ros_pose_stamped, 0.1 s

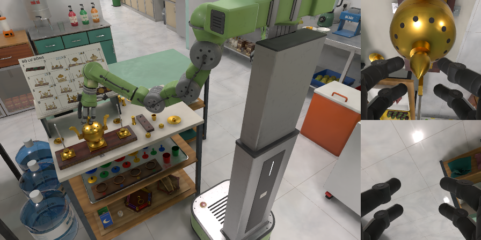R 390 -464 233, 22 -10 -97, 42 91 0, 45, tips 18 -31 147, 18 31 147, -18 30 147, -18 -31 147. L 457 639 204, 6 36 -93, -100 1 -6, 38, tips 19 27 147, 18 -28 147, -18 -25 146, -18 25 146. Base. Camera -589 724 901, 68 -41 -61, -53 -85 -3
right_pose: {position: {x: 0.3902, y: -0.4640, z: 0.2334}, orientation: {x: 0.213, y: 0.969, z: -0.027, w: 0.120}}
right_gripper: {position: 0.0454}
right_thumb: {thumb_x: 0.0184, thumb_y: -0.0308, thumb_z: 0.1465}
right_index: {index_x: 0.0184, index_y: 0.0306, index_z: 0.1465}
right_middle: {middle_x: -0.0184, middle_y: 0.0305, middle_z: 0.1466}
right_ring: {ring_x: -0.0184, ring_y: -0.0312, ring_z: 0.1466}
left_pose: {position: {x: 0.4571, y: 0.6388, z: 0.2036}, orientation: {x: -0.694, y: 0.695, z: 0.110, w: 0.151}}
left_gripper: {position: 0.0383}
left_thumb: {thumb_x: 0.0186, thumb_y: 0.0266, thumb_z: 0.1467}
left_index: {index_x: 0.0184, index_y: -0.0277, index_z: 0.1468}
left_middle: {middle_x: -0.0184, middle_y: -0.0248, middle_z: 0.1462}
left_ring: {ring_x: -0.0184, ring_y: 0.0248, ring_z: 0.1464}
base: {forward: 0.0000, left: 0.0000, turn_left: 0.000}

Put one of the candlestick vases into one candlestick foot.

right_pose: {position: {x: 0.3902, y: -0.4640, z: 0.2334}, orientation: {x: 0.213, y: 0.969, z: -0.026, w: 0.120}}
right_gripper: {position: 0.0458}
right_thumb: {thumb_x: 0.0184, thumb_y: -0.0310, thumb_z: 0.1466}
right_index: {index_x: 0.0184, index_y: 0.0309, index_z: 0.1466}
right_middle: {middle_x: -0.0184, middle_y: 0.0308, middle_z: 0.1466}
right_ring: {ring_x: -0.0184, ring_y: -0.0315, ring_z: 0.1466}
left_pose: {position: {x: 0.4571, y: 0.6360, z: 0.2106}, orientation: {x: -0.694, y: 0.695, z: 0.110, w: 0.151}}
left_gripper: {position: 0.0414}
left_thumb: {thumb_x: 0.0186, thumb_y: 0.0296, thumb_z: 0.1467}
left_index: {index_x: 0.0184, index_y: -0.0297, index_z: 0.1468}
left_middle: {middle_x: -0.0184, middle_y: -0.0298, middle_z: 0.1462}
left_ring: {ring_x: -0.0184, ring_y: 0.0298, ring_z: 0.1464}
base: {forward: 0.0002, left: 0.0002, turn_left: 0.000}
